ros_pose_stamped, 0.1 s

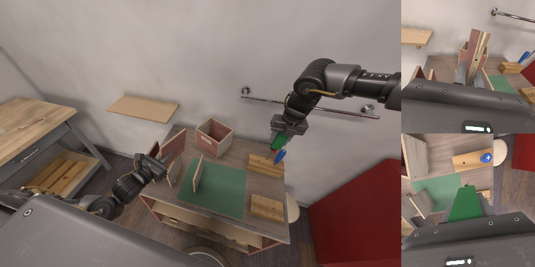R 606 -162 336, 1 1 -100, 6 -100 -1, 42. L 446 273 275, 95 -23 -20, -24 -97 -5, 11. Base. Camera 127 24 805, 66 21 -73, 30 -95 0
right_pose: {position: {x: 0.6059, y: -0.1619, z: 0.3365}, orientation: {x: -1.000, y: -0.029, z: -0.006, w: 0.004}}
right_gripper: {position: 0.0418}
left_pose: {position: {x: 0.4460, y: 0.2734, z: 0.2752}, orientation: {x: 0.766, y: -0.108, z: 0.631, w: 0.058}}
left_gripper: {position: 0.0107}
base: {forward: 0.0000, left: 0.0000, turn_left: 0.000}

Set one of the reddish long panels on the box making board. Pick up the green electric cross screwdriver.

right_pose: {position: {x: 0.5591, y: -0.1684, z: 0.3724}, orientation: {x: -1.000, y: -0.020, z: -0.002, w: 0.002}}
right_gripper: {position: 0.0317}
left_pose: {position: {x: 0.4447, y: 0.2377, z: 0.2886}, orientation: {x: 0.788, y: -0.173, z: 0.584, w: 0.087}}
left_gripper: {position: 0.0004}
base: {forward: -0.0002, left: 0.0000, turn_left: 0.000}
